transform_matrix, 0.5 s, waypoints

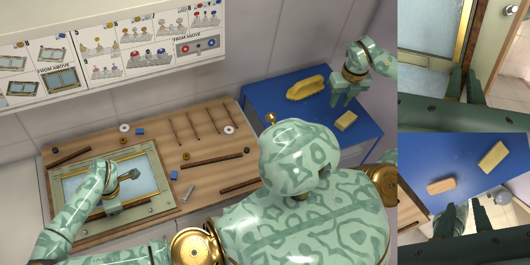R 399 -367 1059, 0 0 -100, -25 -97 0, 28. L 373 386 894, 0 1 -100, -100 0 0, 11. Base. Camera -158 325 1938, 55 -21 -81, -35 -94 1
right matrix: 0.968 -0.250 0.002 0.399 -0.250 -0.968 0.000 -0.367 0.002 0.000 -1.000 1.059; gripper: 0.028
left matrix: 0.003 -1.000 -0.001 0.373 -1.000 -0.003 0.012 0.386 -0.012 0.001 -1.000 0.894; gripper: 0.011
base: 0.000 0.000 0.000

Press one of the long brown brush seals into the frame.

right matrix: 0.968 -0.250 0.002 0.399 -0.250 -0.968 -0.001 -0.367 0.003 0.000 -1.000 1.060
left matrix: 0.003 -1.000 -0.003 0.373 -1.000 -0.003 0.010 0.387 -0.010 0.003 -1.000 0.893; gripper: 0.021
